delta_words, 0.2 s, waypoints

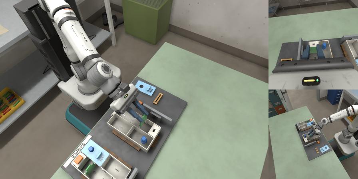R 8 593 269, 65 61 -44, -57 1 -82, 23. Camera 722, -3 83 55, 100 4 0

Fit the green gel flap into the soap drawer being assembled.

R down 5 tipaway 0 close 22
